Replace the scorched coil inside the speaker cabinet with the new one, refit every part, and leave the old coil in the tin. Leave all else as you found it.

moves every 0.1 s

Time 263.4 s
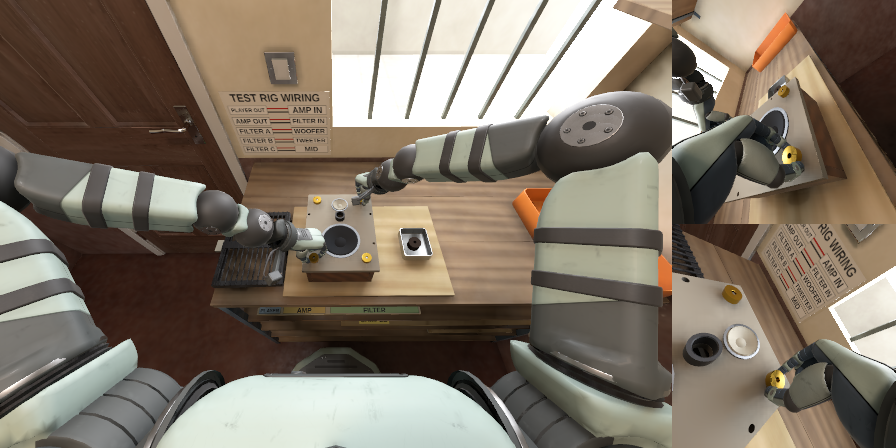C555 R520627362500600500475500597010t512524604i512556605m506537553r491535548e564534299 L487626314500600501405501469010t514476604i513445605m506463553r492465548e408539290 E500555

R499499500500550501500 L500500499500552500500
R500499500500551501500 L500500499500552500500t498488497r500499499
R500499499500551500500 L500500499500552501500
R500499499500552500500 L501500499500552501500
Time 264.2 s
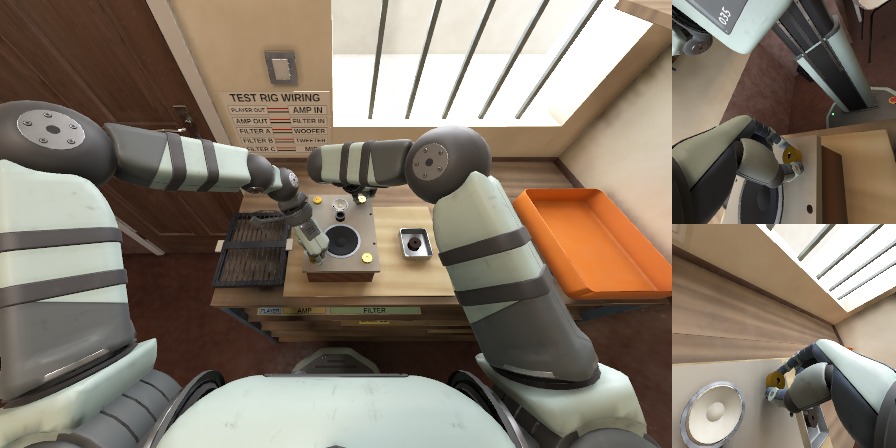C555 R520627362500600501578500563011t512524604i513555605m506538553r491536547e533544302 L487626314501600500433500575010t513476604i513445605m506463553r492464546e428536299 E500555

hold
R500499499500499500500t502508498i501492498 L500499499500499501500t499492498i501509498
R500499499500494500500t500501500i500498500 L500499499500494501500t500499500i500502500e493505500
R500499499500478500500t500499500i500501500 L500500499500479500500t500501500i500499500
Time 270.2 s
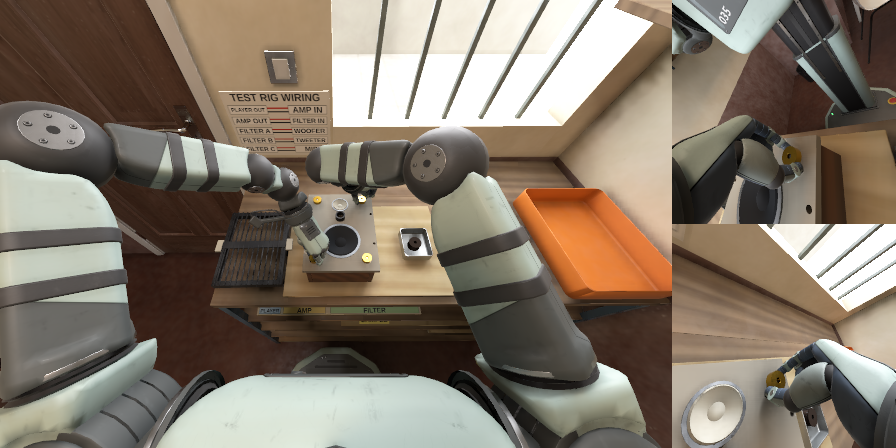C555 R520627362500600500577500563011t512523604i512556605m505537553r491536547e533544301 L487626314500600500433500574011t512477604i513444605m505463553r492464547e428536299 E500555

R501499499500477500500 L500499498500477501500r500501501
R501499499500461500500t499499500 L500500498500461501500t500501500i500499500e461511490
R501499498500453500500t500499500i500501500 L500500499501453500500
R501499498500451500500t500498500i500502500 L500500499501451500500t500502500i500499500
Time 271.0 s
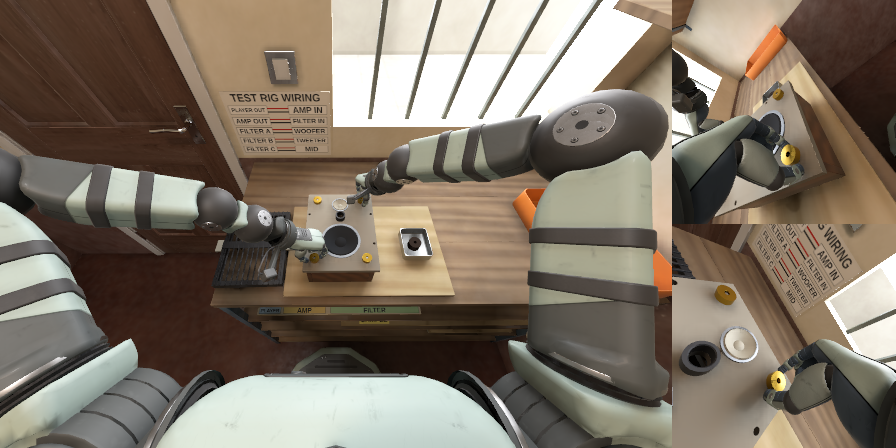C555 R520627362500600500465500594016t512520604i512559606m505537553r491536548e566534299 L487627314500600500408500461015t512479604i512440606m505463553r492465548e408539290 E500555

R502499500500455500500t501500500r500499504 L500499500501455500500
R501499500500459500500m500500502r500499505 L501499500501460500500
R500500499500462500500m500500502r500499504 L501499500501462500500e559475508
R501500499500463500500t500499500r500499503 L501498500501462499500m500500502r500500501
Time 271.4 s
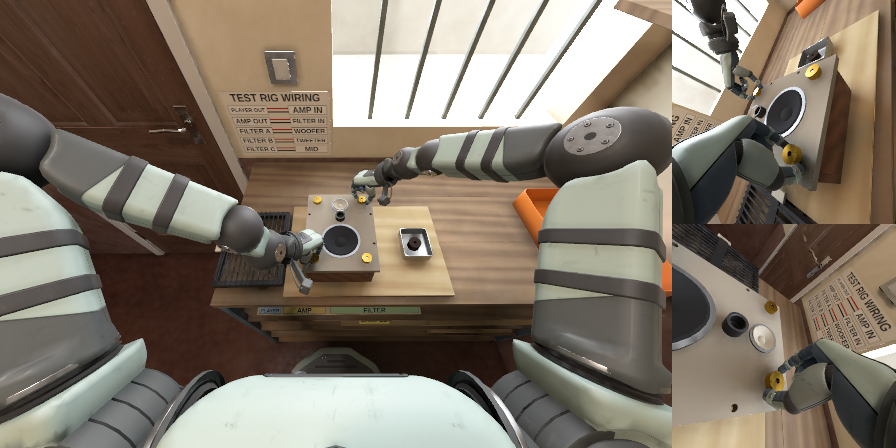C555 R520627362500600500417500556016t512520604i512560606m505537557r491534553e573539300 L487627314499600500448500415014t512479604i512441605m505463553r492465548e427528293 E500555

R501499499501464500500m500500502 L502498499501463499500t500501501m500500505r500501504
R500499498501461500500m500500502r500500501 L501499499500461499500m500501506r500501505
R499500498500457500500 L501499499500456499500t501501500
R499500498500454499500m500500502 L500499499500452499500m500500502r500500503
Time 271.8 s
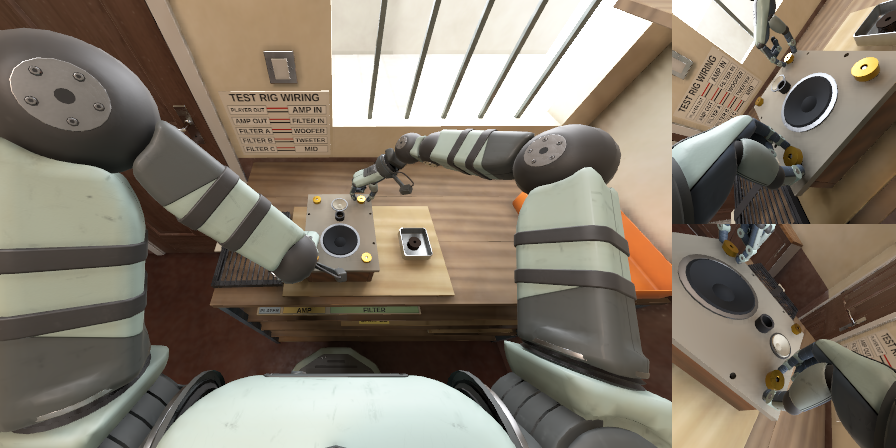C555 R520626362500600501400500501016t512519604i512560606m505537560r491534555e568547304 L487627314500600500503500400015t512480605i512441605m505464559r492466553e457521289 E500555

R499500498500451499500m500500502 L500500499500450500500m500500502
R499500498500459499500 L499500499500458500500
R499500498500479499500m500500502 L499500498500478500500m500500502r500500501
Rm500500501 Lm500500502
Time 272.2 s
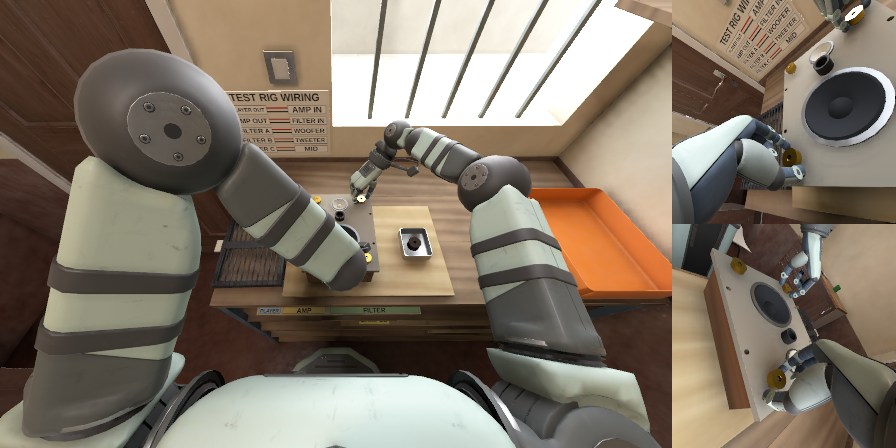C555 R520627362500600501414500449016t512519604i512560606m505536562r491534555e559561309 L487627314500600500555500417016t513481604i512441605m505464560r492466554e471522286 E500555

hold
hold
hold
hold
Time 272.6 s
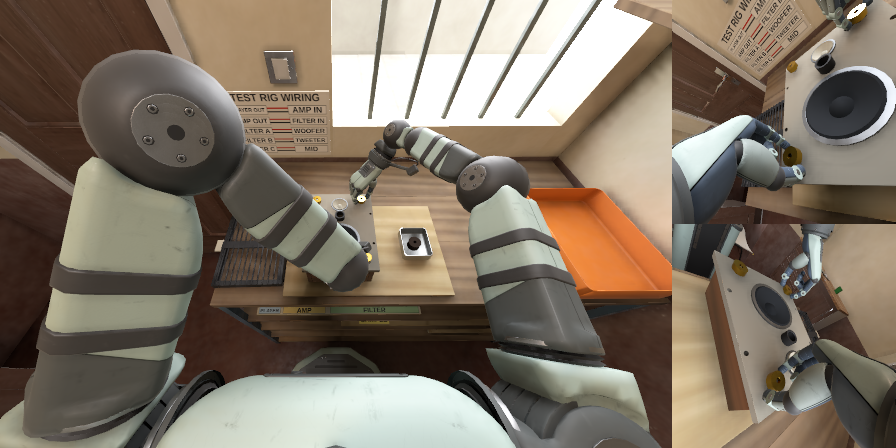C555 R520627362500600501414501449016t512519604i512560606m505536562r491534555e559561309 L487627314500600500555500417016t513480604i512441605m505464562r492466555e472522286 E500555

R500500499 L500500500r500500501
hold
hold
R499498498500501500500t500501500i500497500 L499499499501501500500i500502500
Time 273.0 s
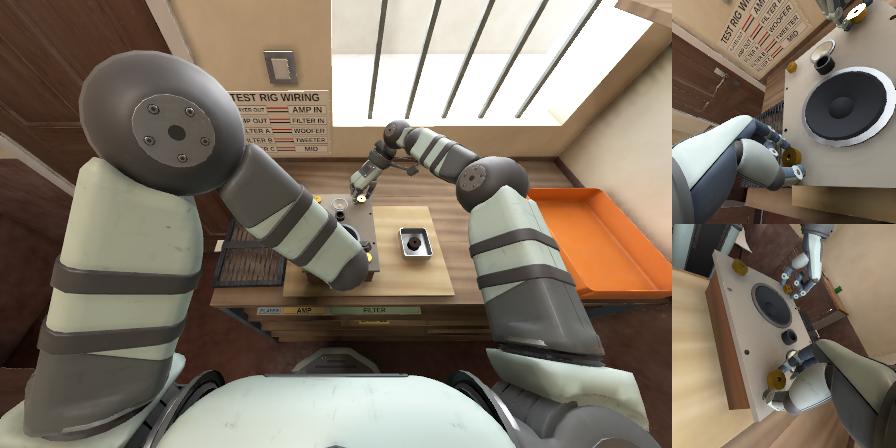C555 R520627362500600501414500449016t512519604i512560606m505536562r491534555e559561309 L487627314500600500555500417016t513480604i512441605m505464562r492466556e472522286 E500555

R499498498500503500500t500504500i500494500 L499499499501503500500t500496500i500506500
R499499498500504500500i500494500 L499499499500504500500
R500499498500504500500t500504500i500498499 L499499499500504500500i501506500
R500499498500506500500t500499500i500496499 L499500499500506500500t500497499i501505498r500500499
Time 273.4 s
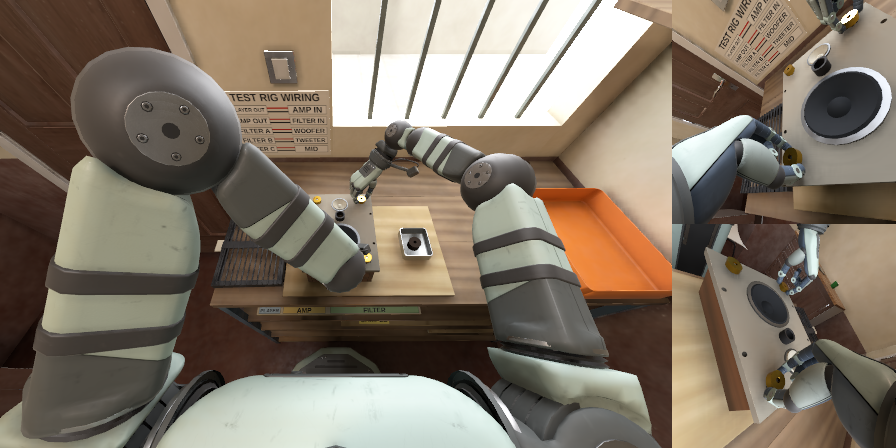C555 R520627362500600500411500454012t512522604i512557606m505536562r491534555e560559309 L487627314500600501550501414012t513479605i513445606m505464562r492466556e471522286 E500555

R500499498500509500500t501505499i502491498 L500500499500510500500t500491498i501510497m500500498r500500497e492500505
R500499499500519500500t501510497i502485496m500500497r500500498 L500500498500519500500t501486496i502513495m500500497
R500499499500530500500t502514496i503483495 L500499498500529499500
R500498499500539501500m500500497r500500498 L499499499500538500500t500488497i502511497m500500497r500500498
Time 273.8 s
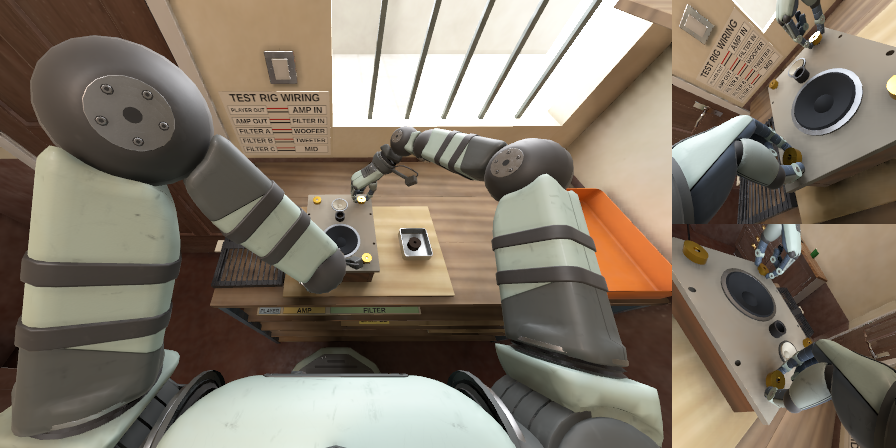C555 R519627362500600500401500486010t512523604i513555606m505537560r491534553e564552306 L487627314500600500519500402010t514478604i513446605m506464559r492466553e466521287 E500555

R500498499500544501500m500500497r500500498e523473486 L499500499500544500500t499495499i501506499r500500498
R500499499500543500500r500500498 L499500499500543500500t499494499m500500497r500500498
R500499499500539500500m500500497r500500498 L498500499500539500500r500500498e421518513
R500498499500537500500r500500498 L498500499500537500500t499494499m500500498r500500498
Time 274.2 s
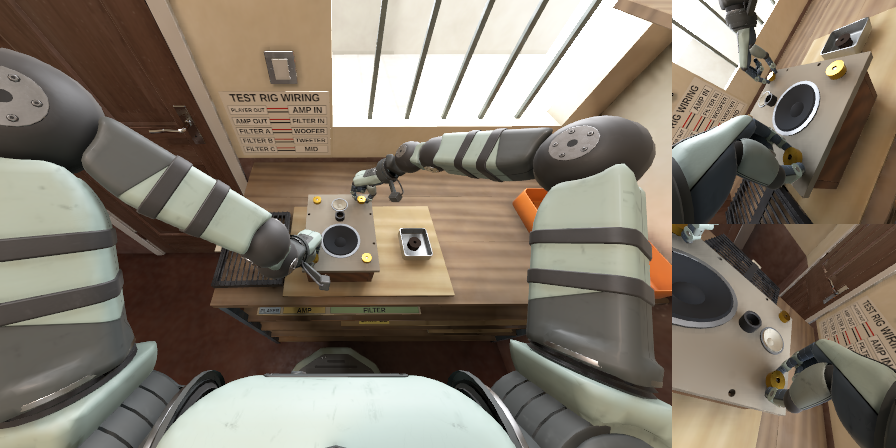C555 R520627362500600500411500545010t512523604i514555606m505537556r491534551e572541301 L487627314500600500460500408011t514478604i513445605m506464556r492466550e439524292 E500555

R500498499500537500500t503511497i501487496m500500497r500500498 L498501499500537501500t499492498i501508498m500499498r500499498
R500498499500537500500t503509498i501488497r500501498 L499501498500538501500t499491498i501509497
R500498499500539500500t502506499i500491498m500500498r500501498 L499501498499540500500t499489497i502512496m500499498r500499498
R500499499500544500500t502505499i500492498m500501499 L499501498499545500500t499488497i502513496e462527494
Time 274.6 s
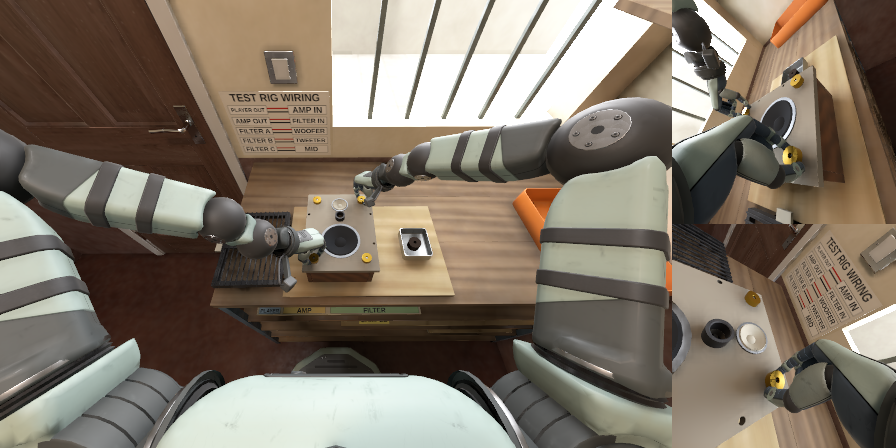C555 R520627362500600500449500586011t513523604i513555606m505537554r491535549e570535298 L487627314500600501417500444010t514477604i513445605m506462554r492465548e413535291 E500555

R499499498500549500500m500501500r500501499 L499500498499550500500t499487497i502515496r499499499
R500499498500551500500 L499500498499553500500
R500499499500551500500t501508498i501491497e455506507 L500500498500552500500t499489497
R500499499500551501500t502509498i502489497 L500500498500552500500i503516495
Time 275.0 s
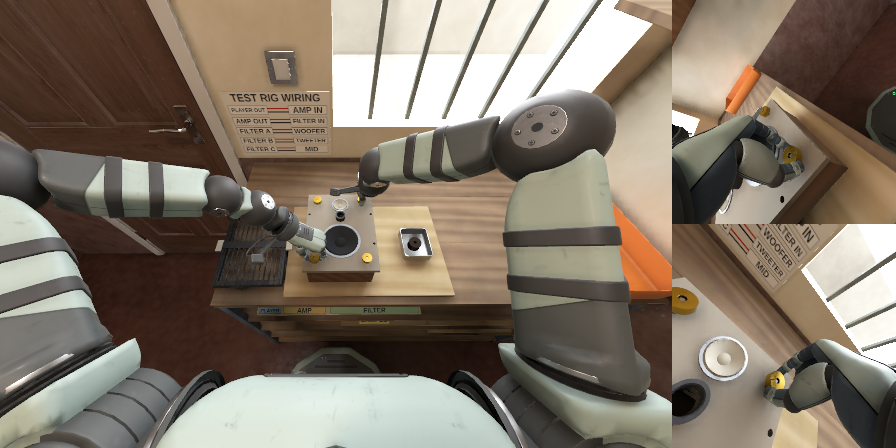C555 R520627362500600500521500598011t513523604i512555605m505538554r491536548e555534300 L488627314501600502401501516010t514476604i512444606m506462553r491464547e410540292 E500555

R500499499500551501500t502511498i502488497 L500500498499551501500
R500499499500551500500t502512497i502487496m500500499r500500499 L500500498499551501500
R500499498500544500500t502514496i502487496 L500499499499544501500
R499499498500525500500t503515496i502486496 L500499499499525501500
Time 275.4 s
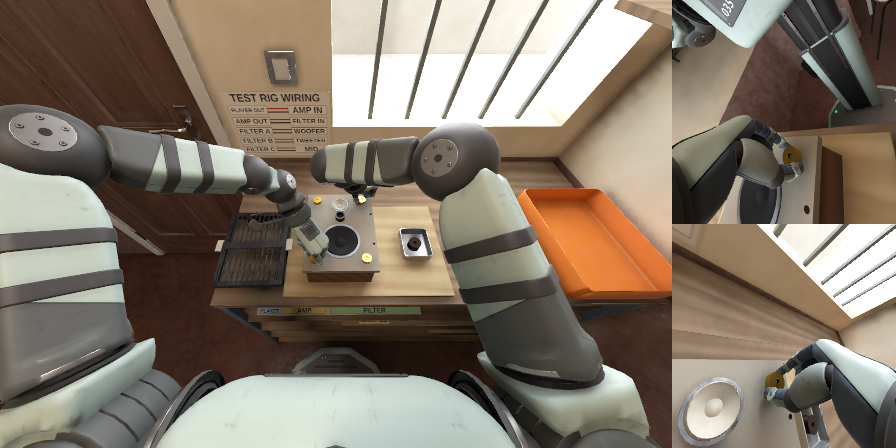C555 R520627362500600501576500565011t512523604i513554606m505538553r491536547e535543302 L487627314501600500432500573010t513476604i513445606m506462553r491464547e426537298 E500555

R500499498t503513496i502488496
Rt503508498i501492498
Rt502506498i500493498
Rt501504499i500496499 Lt500493498i501510497
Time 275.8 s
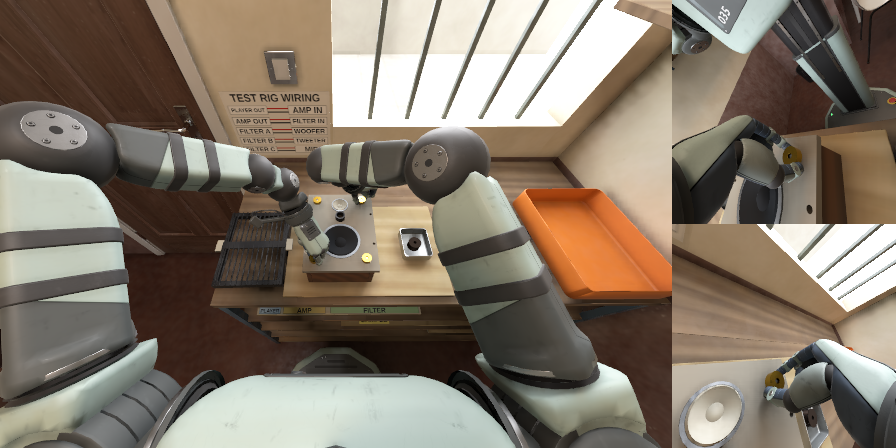C555 R520627362500600501578500563011t513522604i513555606m505537553r491536547e533545302 L487627314500600500433500575010t513476604i513445606m506462553r491464547e428536299 E500555

R500500498499498500500t500501500i500499500 L500499499500498500500t500499500i500502500
R500500498500490500500t499500500i501500500 L500499499500490500500t500501500i500499500e487506499
R500499499500474500500i501500500 L499500499501473500500
R500499499500459500500t500499500i501500500 L499500498501459501500t500501500
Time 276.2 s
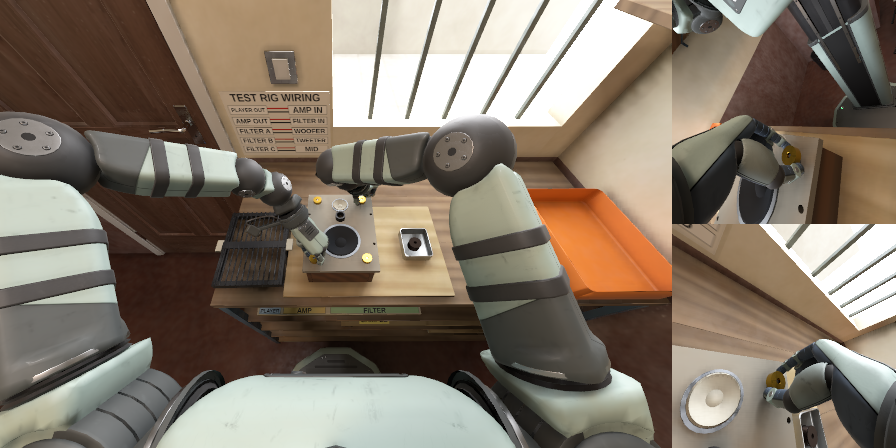C555 R520627362500600500558500581013t513521604i513557606m505537553r491536547e538541301 L487627314500600501416500554013t513478604i513442606m506462553r491464547e422538297 E500555

R501499498500452500500t500499500i500500499 L500500498500452501500t500501500i500500499
R501499498500450500500t500497500i500503500 L501500499500450500500t500502500i500499500
R501499499500449501500 L501500500500449500500
R501499499500449501500t500499500i500502500e551501496 L501500500500449500500e488501492
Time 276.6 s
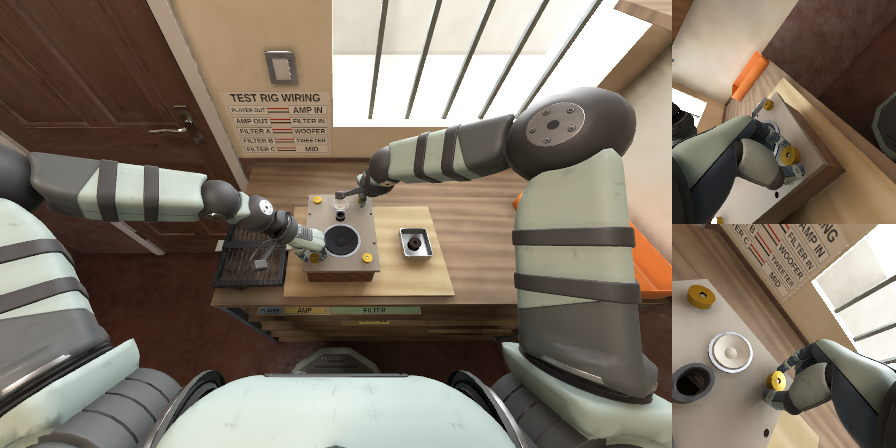C555 R520627362500600500489500599017t513519604i513559606m505537553r491536547e558533299 L487627314500600500401500484015t512479604i513440606m506462553r491464547e409540291 E500555

R502499500501450500500m500499504r500499504 L501500500501449501500i501500500
R502500500501451500500i499500499m500499506r500498505 L500500501501451501500
R502500500501456500500m500499507r500498506 L500500501501457500500i500500499
R501500500500460500500m500500505r500499504 L501499500501461500500
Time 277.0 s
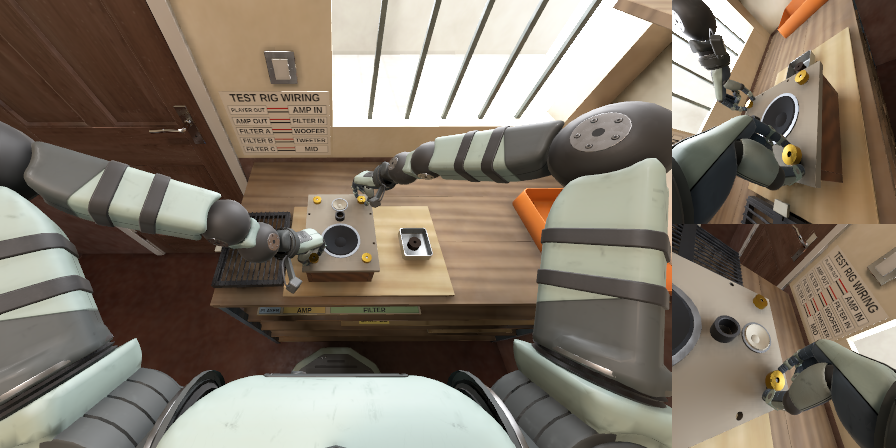C555 R520627362500600500429500570016t513519604i513560605m505536559r491534553e572536299 L487627314500600500433500426015t512479604i514441605m506462553r491464547e415534292 E500555

R500499499500462500500m500500504r500500503 L501499500501462500500
R501499499500463500500m500500502 L501499499501462500500m500501502r500501502
R501499498500463500500 L502498499500462499500t500501500m500501505r500501504e574481497
R500500498500461500500r500500501 L502498499500460499500
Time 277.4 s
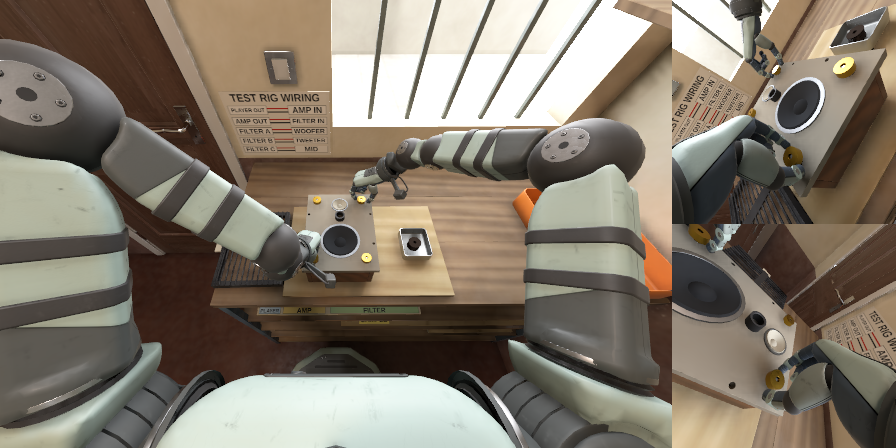C555 R520627362500600500402500522016t513519604i512560605m505536562r491534555e571542302 L487627314500600500482500402015t512480604i513440605m506463556r491465550e444523292 E500555

R498500499500457500500 L500499499500456499500m500500503r500501503
R499500499500454499500 L499500499501453499500
R499500498500451499500 L499500499501450500500m500500501
R499500497500463499500 L500500498500462500500i499500500m500500503r501500502
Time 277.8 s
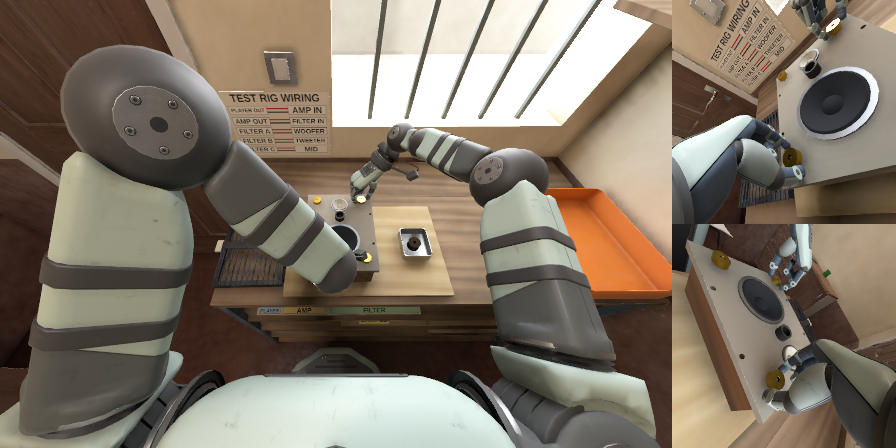C555 R519627362500600500410500456016t513519604i512560605m505536562r491534555e562557308 L487627314500600501548501412016t512480604i513440605m506463559r491466552e469522287 E500555

R500500497500482500500 L500500498500481499500
Lr500500502
R499498497 Lm500500502
L499499498r500501501
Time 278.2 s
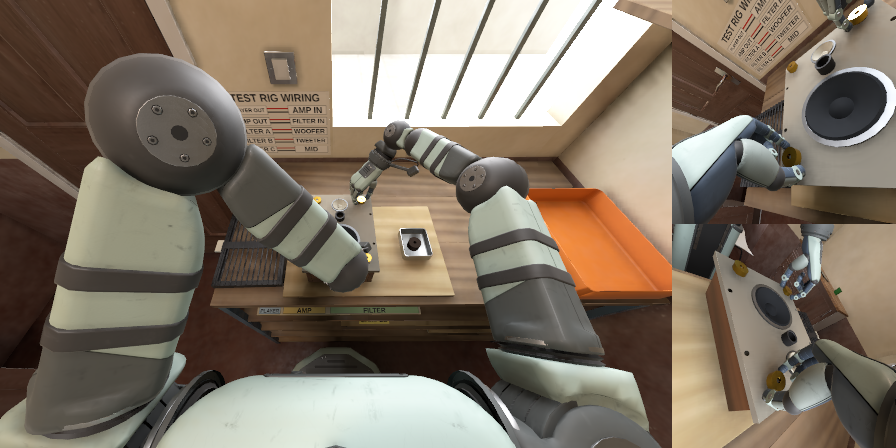C555 R520627362500600500414500449016t513519604i512560605m505536562r491534555e559561309 L487627314500600501556500417016t512480604i512440605m506463562r491466554e472523287 E500555

hold
Rt500502500i500499500 Lt500499500i500501500r500500501
R499499499500502500500t500505500i500496500 L499500499500502500500t500496500i500504500
R498499498500503500500 L499499498500503500500
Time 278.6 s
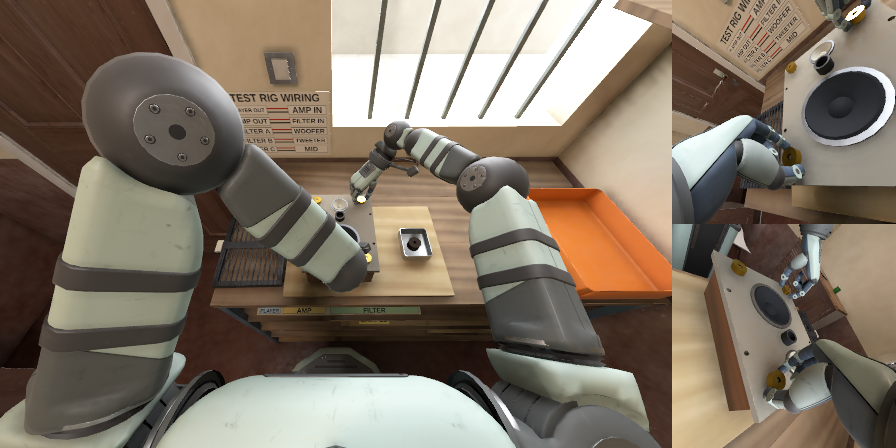C555 R520627362499600500413500450012t513522604i512558605m505536562r491534555e559561309 L487627314500600500554500416013t513479604i513442605m506463562r492466555e471523286 E500555

R499498498500504500500t500504500i500496500 L499499498500504500500t500496500i500504500
R499498498500504500500t500501500i500499500 L499499499500504500500t500501500i500500501
R499499498500506500500t501506498i501494498m500501499r500500499 L499499499500506500500t500496499i501505499r500500499
R499499498500511500500t502512497i502489497m500500498r500500497 L499499499500510500500t501490497i502511497m500500497r500500497
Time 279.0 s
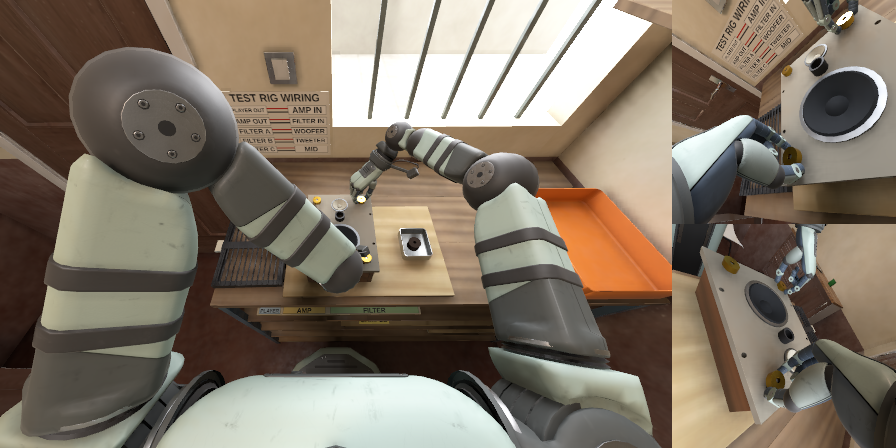C555 R519627362499600500410499457011t512523604i513556605m506536561r491534555e560559309 L487627314500600500547500412012t513478604i513444605m506463562r491466555e470522286 E500555

R499499498500521500500t502514496i502487497m500500497 L499500499500520500500t501486496i502514495e485499505
R500499498500531500500t502514496 L499499499500531500500t500489497i501510497r500500498
R499498498500538500500t502514496m500500497r500500498 L499499499500539500500t499493499i500505499m500500497r500500498
R499498499500543500500i501487496r500500498e521474487 L498500499500543500500t499494499i501504499r500500498e442503514
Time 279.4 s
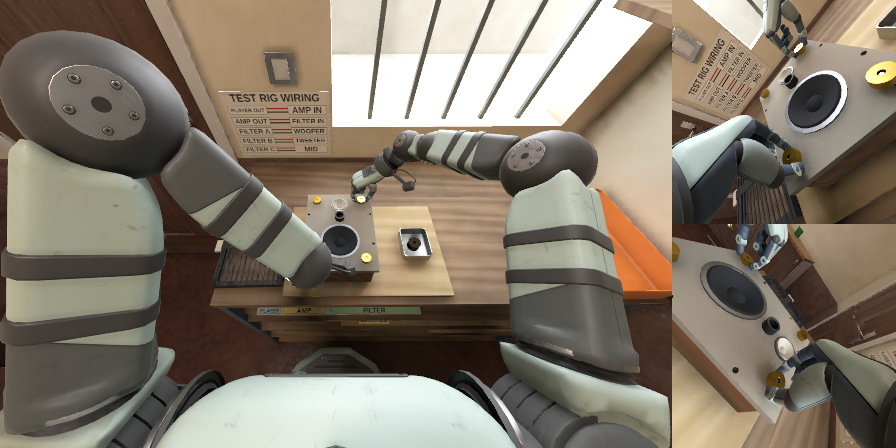C555 R519627362500600500400500504010t512524604i513556605m506536558r491534552e567548305 L487627314500600500501500400011t514477604i512445605m506463558r491466552e460521289 E500555

R499499499500542500500m500500497r500500498 L498500499501542500500t499493498i501506498m500500497r500500498
R499499499500539500500 L498500499500539500500t499491498i501508498m500500497r500500498
R499498500500537500500m500500497r500500498 L498500499500537500500t499490497i501509497r500500498e418527507
R499498500501537500500 L498500499500537500500t499488497i502511497m500500498r500499498
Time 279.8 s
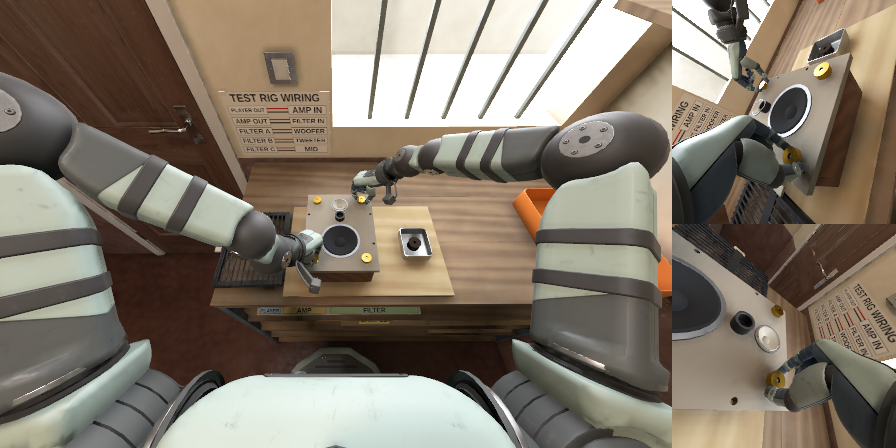C555 R520627362500600499419500558010t513524604i512556605m506536555r491534550e573540300 L487627314500600501447500415010t514477604i513444605m506463555r491466549e430527293 E500555

R499498499501537500500 L498501499499538500500t499487497i502512497m500499498r500499498
R499499499500539500500m500501499r500501498 L499501499499541500500
R500499499500545500500 L500500499499546499500t499489497r500499499
R499499499500549500500 L500500499499550499500i502513496r500499499
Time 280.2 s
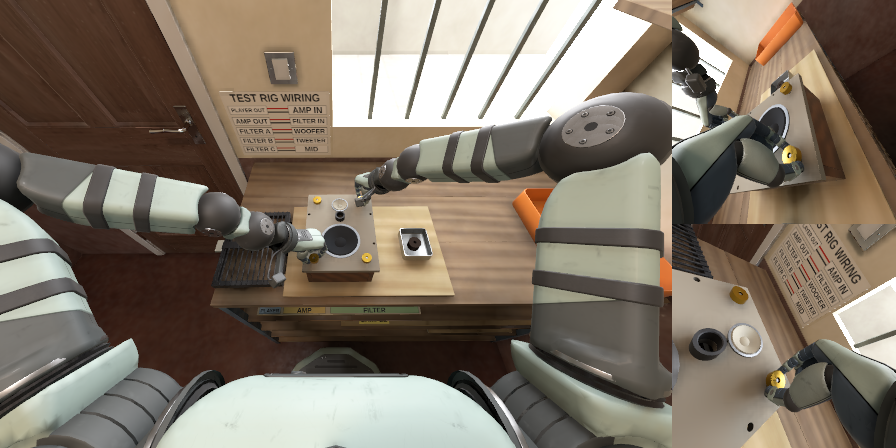C555 R520627362500600500467500594010t513524604i512556605m506537553r491535548e568534299 L487627314500600500408500462010t514476604i513444605m506462553r491465547e409538291 E500555

R499499499500550501500 L500500499499551500500
R500499499500551501500r500501499 L500500499500552500500e512506511
R500499499500552500500 L500500498500552500500
R500499499499552500500 L500500498499552500500
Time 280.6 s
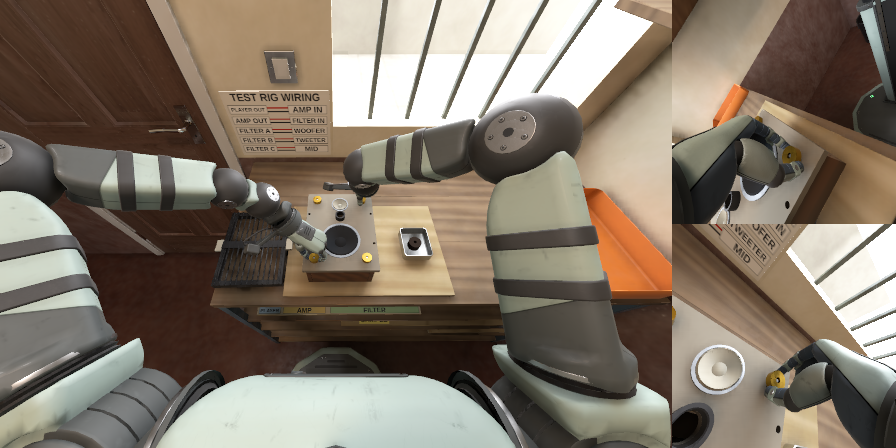C555 R520627362500600500540500592010t512524604i512556605m506537553r491536547e549535300 L487626314500600501407500536010t513476604i512444605m506462553r491464547e412540294 E500555

R500499499500552500500 L500499499499551500500
R500499499500542500500 L501499499499542500500
R500499498500522500500 L501499499500521500500
L501499498500506500500
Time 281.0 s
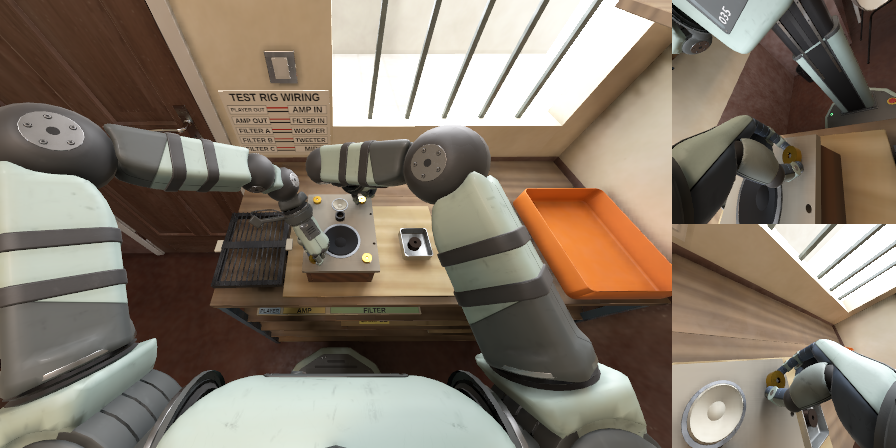C555 R520627362500600500578500563010t512524604i512556605m506537553r491536547e533544301 L487626313500600500433500575010t513476604i512444605m506462553r491464547e427536298 E500555

hold
hold
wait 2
L501499497
hold
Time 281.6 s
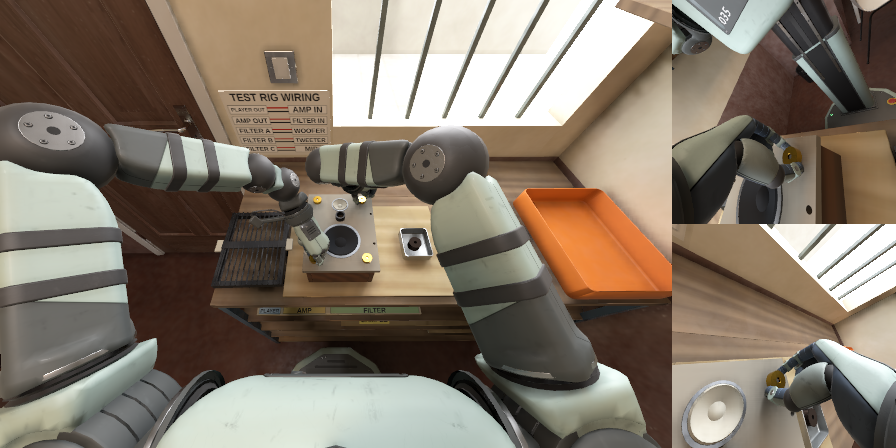C555 R520627362500600500578500563010t512524604i512556605m506537553r491536547e532544301 L488626313500600500433500575010t513477604i513445605m506462553r491464547e428536299 E500555

hold
R500499499500499500500t503511497i502490497 L501499498501499500500t499490497i502509498
R500499499500494500500t501504499i501496499 L501499498501494500500t500496499i501503499
R501499499500479500500t500499500i500501500 L500499498500479500500t501500500i500499500
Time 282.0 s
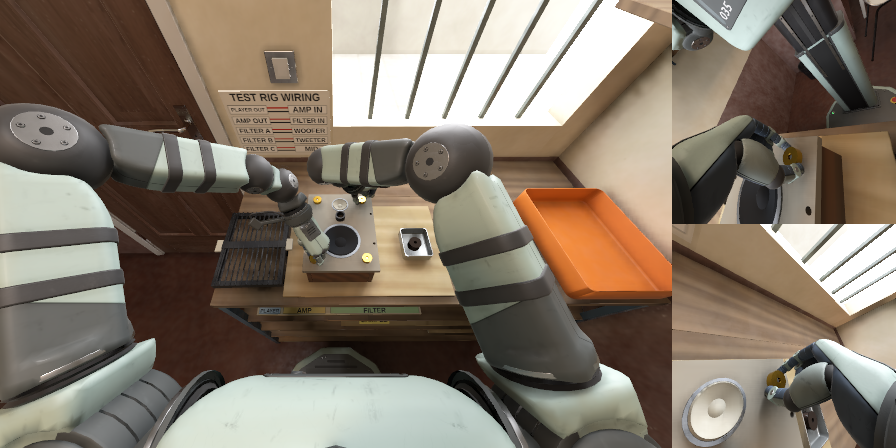C555 R520627362501600500573500569011t513524604i513557605m506537553r491536547e533543301 L488626313500600501428499569012t512478604i513445605m506462553r491464547e427536298 E500555

R501499499500462500500e539481501 L500500498500462500500t501500500
R501499499500453501500i500501500 L500500498500453500500t501500500i500499500
R501499498501450501500t499499500 L501500499500450500500t500501500i500499500e464510485
R502499498501450500500i500501500 L501500499500450500500
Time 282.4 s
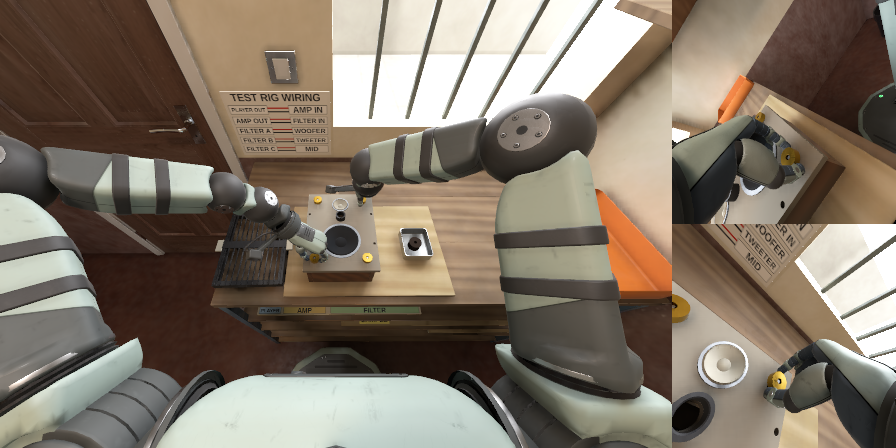C555 R520627362500600500512500599013t512522604i512558605m506537553r491536547e552535300 L488627313500600500400500508014t513479604i513442605m506462553r491464547e411540293 E500555

R502499499500450500500t500499500 L500500500500449501500
R502499500500450500500t500499500 L501499500501449501500
R502499500500450500500 L501499500501450500500e515488503
R502500500501454500500t500499500m500500502r500499502 L501499500501455500500
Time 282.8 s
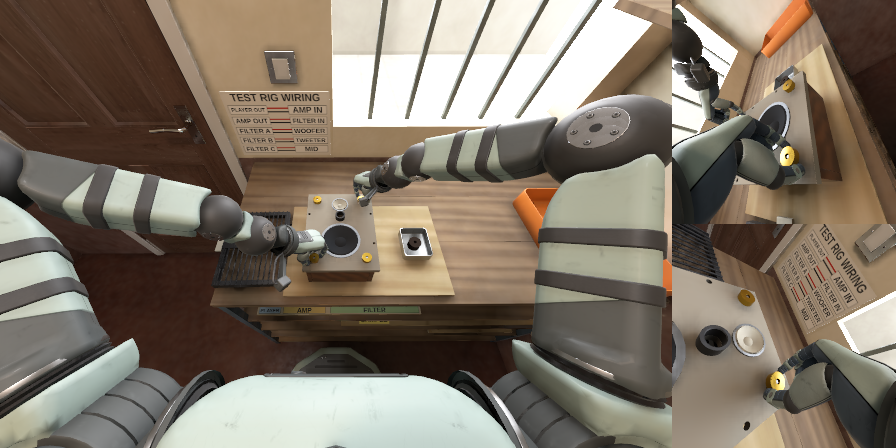C555 R520627362500600500444500583015t512521604i512559605m506537553r491536547e569535299 L487627313500600500420500439015t513479604i513441605m506462553r491464547e410537291 E500555

R501500500501459500500 L500499501501459500500i499502500
R501500499500462500500 L500499500501461500500
R501500499500463500500m500500501r500500501 L500498499501462500500
R500499498500463500500 L501498499501463499500i500502499
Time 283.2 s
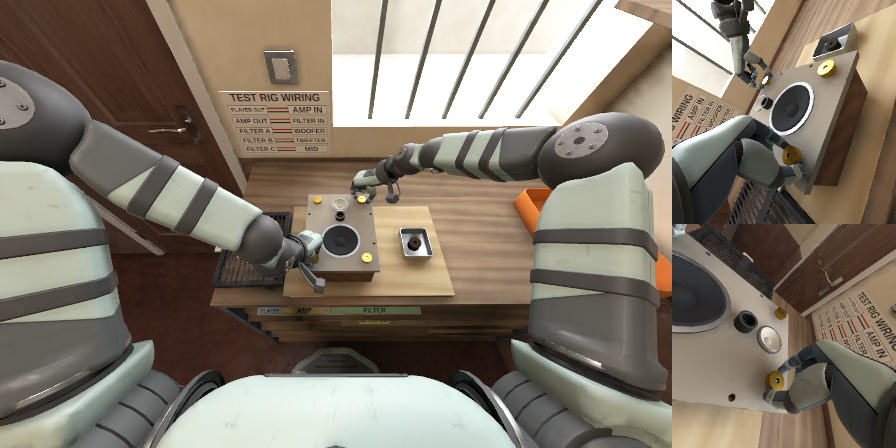C555 R520627362500600500408500540015t512520604i512559605m506537555r491535549e572540300 L487627313499600501465500406014t513479604i512442605m506462553r491464547e435525293 E500555

R500499498500461500500 L501499499500461499500e573486492
R499500498500458499500m500499503r500499503 L501499499500457499500
R499501498500454499500t500499500m500500505r500499504 L500499499500453499500
R499500498500451499500m500500505r500499505 L499500498500450500500
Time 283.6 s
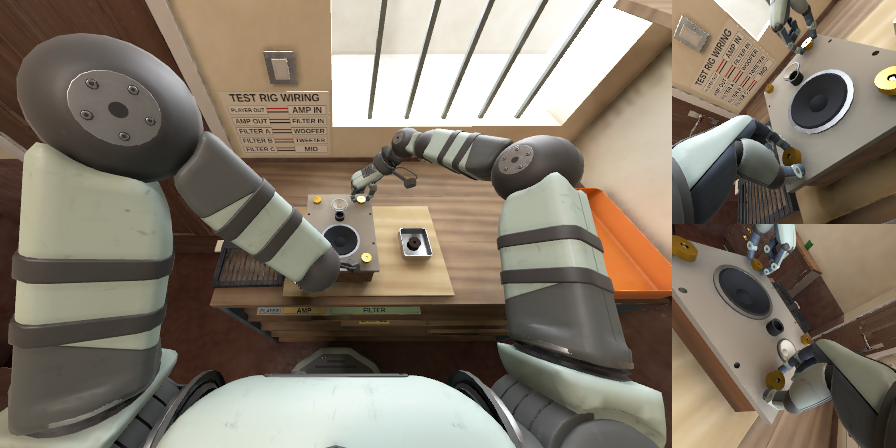C555 R519627362500600500403500477015t512520604i512559605m506537559r492534552e565550306 L487627314500600500527500404014t513479604i512442604m506462553r491464547e463521288 E500555

R499499498500458499500m500500502 L499500498501457500500
R499499497500476500500m500500502r500500502 L499500498501475500500i500502500
Rr500500501
Rr500500501
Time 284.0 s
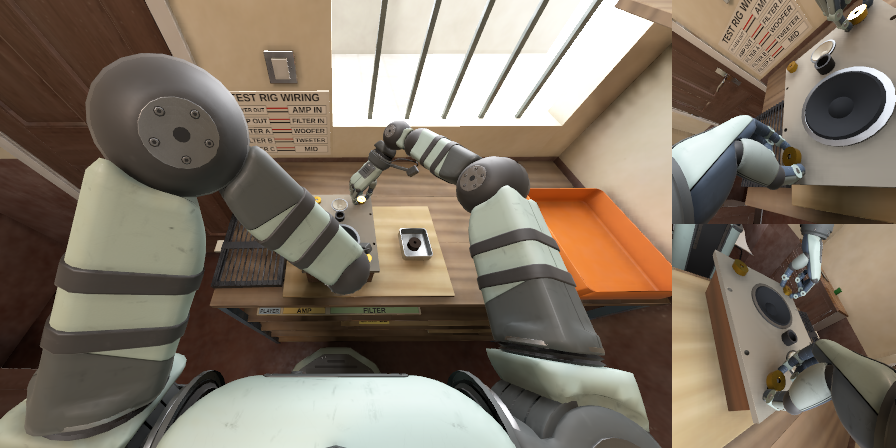C555 R519627361499600500414500448016t512520604i512559605m506536561r492534555e559561309 L487627313499600501556501417014t513479604i512443605m506462553r491464547e472523286 E500555

hold
hold
R500499499500502500500t500501500i500499500m499500501 L500500499500502499500t500499500i501499500m500501507r500502506
R500499499500503500500t500504500i500496500 L500500499500503499500t500496500m499501509r500502509e494502505
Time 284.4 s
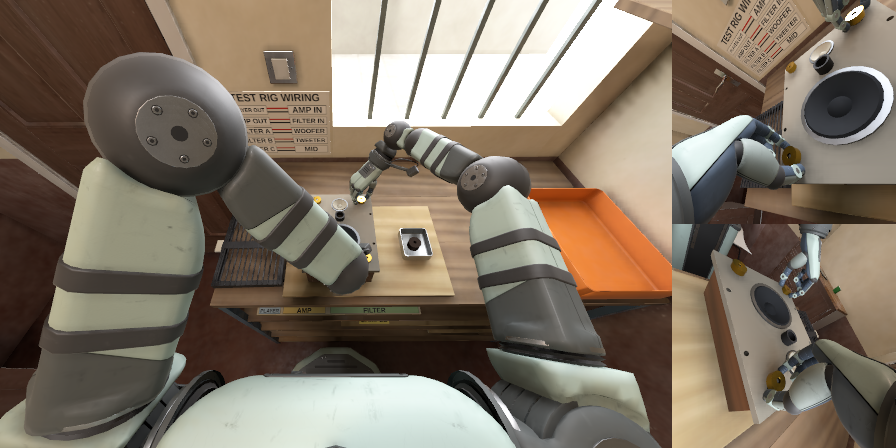C555 R520627362499600500413500450015t512520604i512558605m505536562r492534555e559561309 L487627313500600501554501416014t513479604i513441605m506463557r492466550e472523286 E500555

R499499499500504500500t500505500i500495500 L499499498500504500500t499495500
R499499498500504499500i500497500 L499499498500504500500t500495500i500498500
R500499498500506500500t500501500 L499499499500506500500t500498499i500501500
R500499498500509500500t501507498i501492498m500500499r500500499 L499499499500509500500t500494498i500507499m500500499r500500498
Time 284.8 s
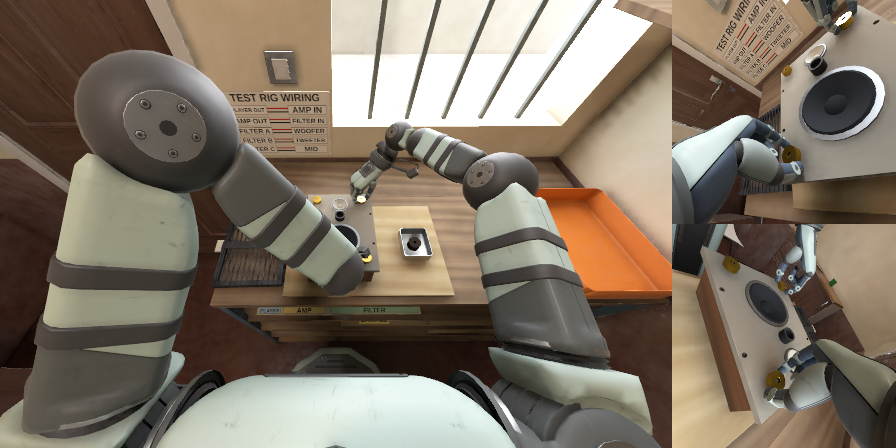C555 R520627362500600500410500457012t512522605i512557606m505536562r492534555e560559309 L487627313500600500547500412011t513476604i513440605m505463562r491466556e470523287 E500555

R499499499500519500500t502512496i502487496m500500497r500500497 L499500500500519500500t501489496i501513497m500500497
R499499499500530500500t502513496i502486496 L499500500500530500500t501488496i502513497r500500497
R499498499500539500500t502513497i502486496m500500497 L499499499500538500500t500489497i501510498m500500497
R499498499500543500500m500500497r500500498e522473486 L499499499500543500500t500487496i502511497m500500497r500500498
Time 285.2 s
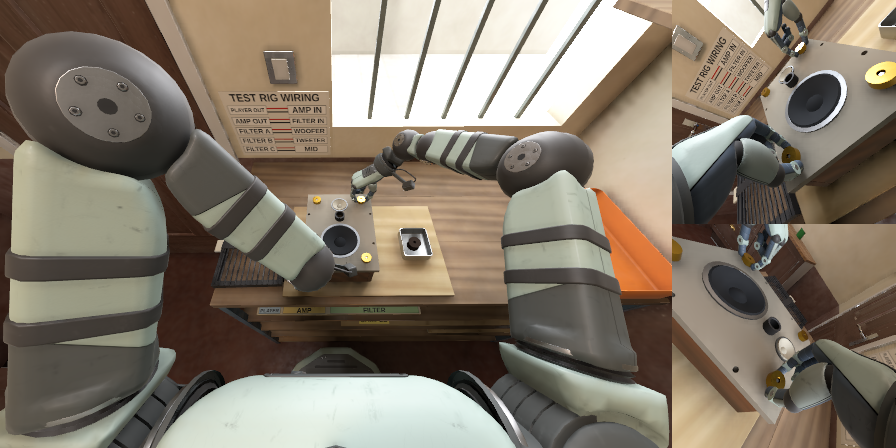C555 R519627362500600500400500502010t512524604i513555605m505536559r492534552e566548305 L487627313500600500503500400009t514475604i513443605m505463558r492466553e461521289 E500555

R500499499500543500500r500500498 L498500499500543500500t499491498i500507499r500500498
R500499499501539500500t502513496m500500497r500500498 L498500499500540500500t499493498i500505499m500500497r500500498e420519514
R500499500501537500500 L498500499500537500500t499491498i500507499r500500498
R500498500500537500500m500500498r500501498 L498500499500537500500t499490497i501509498m500500498r500500498
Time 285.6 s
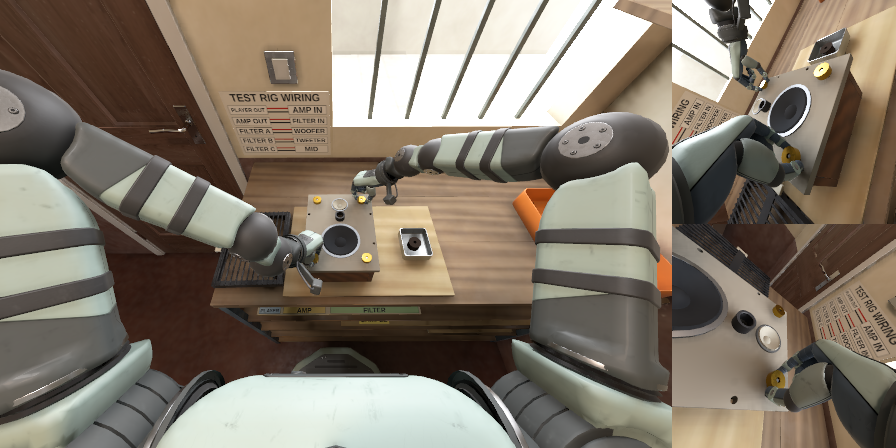C555 R520627362500600500418500557009t512524604i513556605m505536555r492534550e573540300 L487627313500600500448500414009t514475604i512442605m505463555r492466550e431527293 E500555

R499498500500537501500m500500498 L499500500500538500500t499488496i502511497m500499498r500499498
R499499500500539500500 L499501500499540500500t499487496i502512496r500499498
R500499499500545500500m500501498r500501498 L500501500499545500500
R500499499500549500500 L500500499499550500500i502511497r500499499e478520498
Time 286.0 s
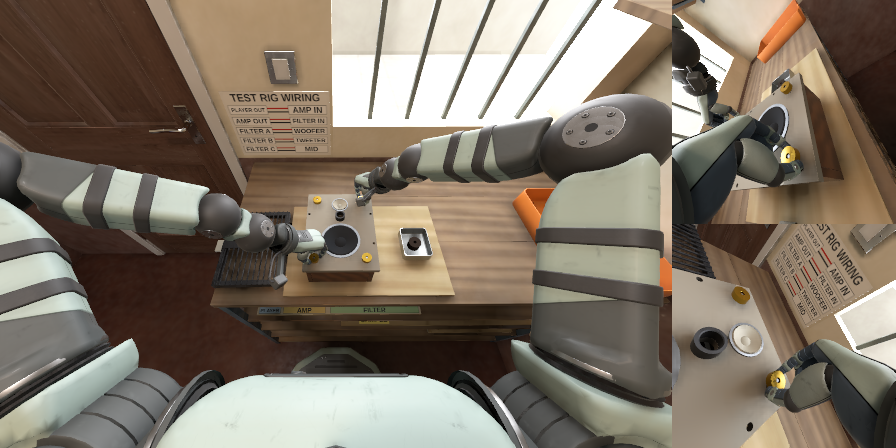C555 R520627362500600500466500594010t512524604i513555605m505537553r491535548e568535299 L487627313500600501408500460009t514474604i513443604m505462553r491465548e409538291 E500555

R500499499500550500500 L500500499500552500500t499488496r500499499
R500499500500551500500 L501500499499552499500
R500499500500552501500 L502499499499552500500
R500499499500551501500 L502499499499551500500
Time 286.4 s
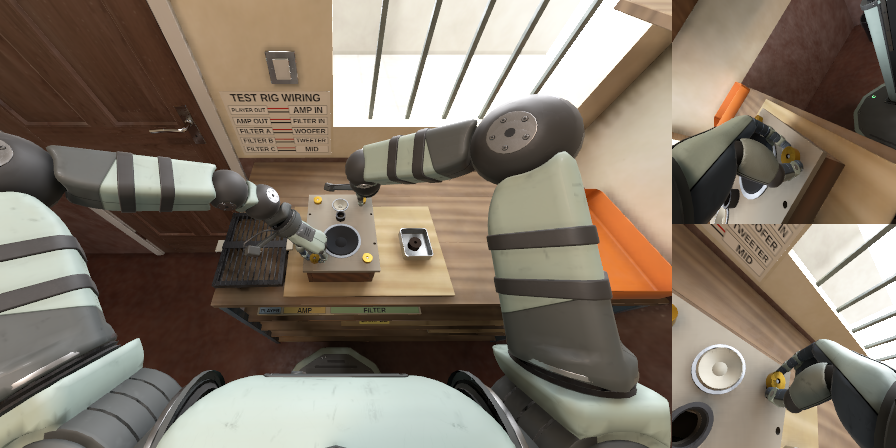C555 R520627362500600500538500592010t511523604i513555605m505537553r491535547e550536301 L488627313500600501406500533009t513475604i514443605m505462553r491464547e413540294 E500555

R501499499500552500500 L502499499500552500500
R500499499500544500500t504514496r500501500 L503498498500544500500
R500499498500525500500 L503498498500524500500
L503498498500508500500
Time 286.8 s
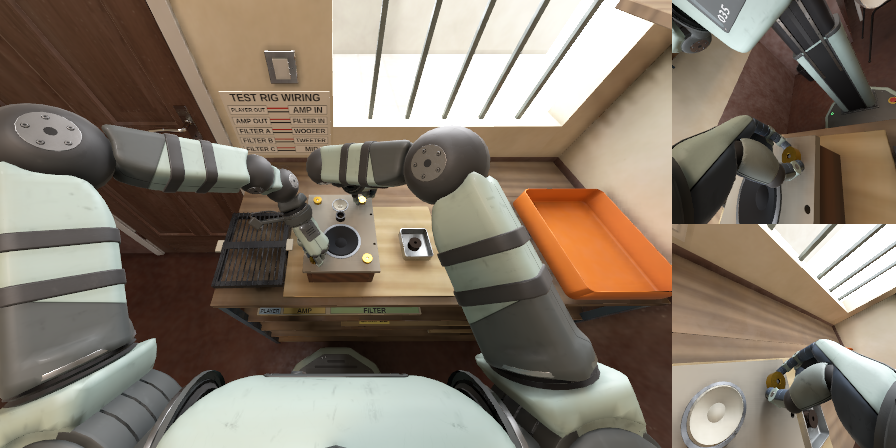C555 R520627362500600501578499563010t511523604i513555605m505537553r491536547e533544301 L487627313500600501433500574009t515475604i514444605m505462553r491464547e427537298 E500555

hold
hold
R500499498500498501500t503508498i501492498 L502499498500499501500t498492498i500506499
R501499498500494501500t500501500i500498500 L502499498500494501500t500499500i500501500
